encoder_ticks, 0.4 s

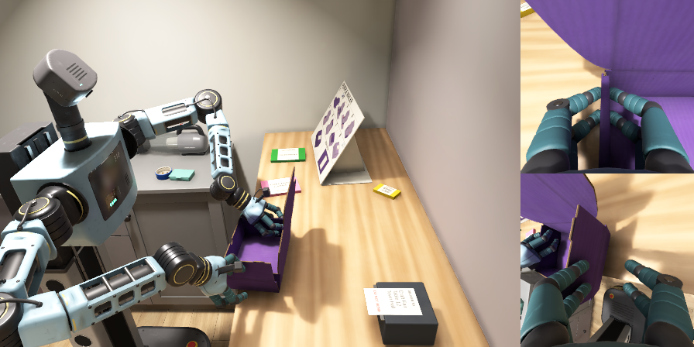R joints 92 80 -102 125 -89 43 -48, 458 -194 950, 38 51 -77, 13 -86 -50, 47, tips 18 -32 131, 19 31 131, -19 31 131, -19 -32 131. L joints 100 32 -127 114 -154 58 18, 548 94 886, 75 -9 -66, -11 -99 1, 3, tips 19 7 128, 19 -12 129, -19 -12 129, -19 7 127. Torso joints 682. Base. Camera 643 -847 1643, -13 85 -51, 99 9 -9
3094,2956,888,3475,1034,2535,1498,47,18,-32,131,19,31,131,-19,31,131,-19,-32,131,3184,2411,600,3341,296,2706,2255,3,19,7,128,19,-12,129,-19,-12,129,-19,7,127,682,0,0,2048

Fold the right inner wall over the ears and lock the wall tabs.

3086,2792,902,3391,946,2506,1614,48,18,-33,131,19,32,131,-19,32,131,-19,-32,131,3153,2409,592,3334,221,2713,2293,0,19,-10,118,19,20,109,-19,19,109,-19,-18,110,681,0,0,2048
